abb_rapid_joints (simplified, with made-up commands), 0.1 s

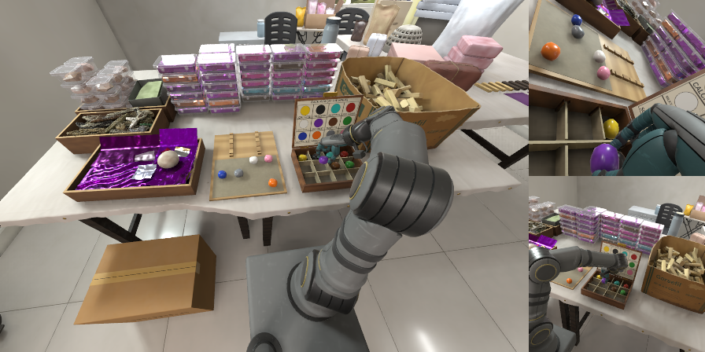R joints 25 7 -10 104 41 68 -95, 428 -127 71, 0 0 -100, 72 70 0, 17, tips 14 18 104, 13 58 106, 6 38 53. Torso joints 309. Base. Camera 15 148 526, 62 -9 -78, -14 -99 0
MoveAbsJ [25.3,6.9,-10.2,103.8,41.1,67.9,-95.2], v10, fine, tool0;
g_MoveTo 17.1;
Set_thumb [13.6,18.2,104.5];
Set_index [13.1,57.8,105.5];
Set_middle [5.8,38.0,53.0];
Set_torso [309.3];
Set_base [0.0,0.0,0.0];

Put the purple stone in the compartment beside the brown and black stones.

MoveAbsJ [25.4,7.7,-10.1,105.7,42.0,65.9,-97.2], v80, fine, tool0;
g_MoveTo 2.0;
Set_thumb [14.4,27.2,102.7];
Set_index [14.0,47.9,103.3];
Set_middle [5.8,38.0,52.9];
